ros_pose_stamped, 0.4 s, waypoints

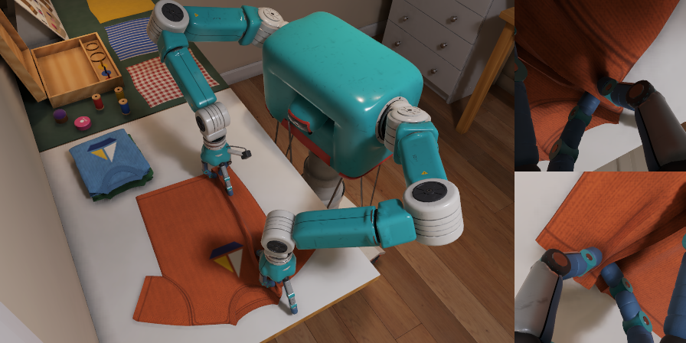R 396 -59 19, 0 -1 -100, 99 -15 0, 3, tips 0 -7 123, 81 0 119, 0 10 123, -78 0 121. L 473 303 19, 0 0 -100, -99 16 0, 1, tips 0 5 124, 84 0 118, 0 -9 124, -83 0 118. Base. Camera 803 655 982, -40 -51 -76, -80 61 0
right_pose: {position: {x: 0.3960, y: -0.0591, z: 0.0189}, orientation: {x: 0.758, y: 0.652, z: -0.002, w: 0.004}}
right_gripper: {position: 0.0035}
right_thumb: {thumb_x: 0.0000, thumb_y: -0.0073, thumb_z: 0.1231}
right_index: {index_x: 0.0813, index_y: 0.0000, index_z: 0.1192}
right_middle: {middle_x: 0.0000, middle_y: 0.0095, middle_z: 0.1232}
right_ring: {ring_x: -0.0781, ring_y: 0.0000, ring_z: 0.1207}
left_pose: {position: {x: 0.4730, y: 0.3030, z: 0.0193}, orientation: {x: 0.647, y: -0.762, z: 0.000, w: 0.001}}
left_gripper: {position: 0.0013}
left_thumb: {thumb_x: 0.0000, thumb_y: 0.0055, thumb_z: 0.1235}
left_index: {index_x: 0.0840, index_y: 0.0000, index_z: 0.1182}
left_middle: {middle_x: 0.0000, middle_y: -0.0092, middle_z: 0.1236}
left_ring: {ring_x: -0.0827, ring_y: 0.0000, ring_z: 0.1184}
base: {forward: 0.0000, left: 0.0000, turn_left: 0.000}

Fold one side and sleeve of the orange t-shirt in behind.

right_pose: {position: {x: 0.4052, y: -0.0615, z: 0.0429}, orientation: {x: 0.758, y: 0.652, z: -0.002, w: 0.004}}
right_gripper: {position: 0.0000}
right_thumb: {thumb_x: 0.0000, thumb_y: 0.0016, thumb_z: 0.1179}
right_index: {index_x: 0.0755, index_y: 0.0000, index_z: 0.1217}
right_middle: {middle_x: 0.0000, middle_y: -0.0040, middle_z: 0.1160}
right_ring: {ring_x: -0.0757, ring_y: 0.0000, ring_z: 0.1217}
left_pose: {position: {x: 0.4794, y: 0.3031, z: 0.0433}, orientation: {x: 0.648, y: -0.762, z: 0.000, w: 0.000}}
left_gripper: {position: 0.0000}
left_thumb: {thumb_x: 0.0000, thumb_y: -0.0037, thumb_z: 0.1186}
left_index: {index_x: 0.0838, index_y: 0.0000, index_z: 0.1183}
left_middle: {middle_x: 0.0000, middle_y: 0.0046, middle_z: 0.1165}
left_ring: {ring_x: -0.0758, ring_y: 0.0000, ring_z: 0.1217}
base: {forward: 0.0002, left: 0.0000, turn_left: 0.000}
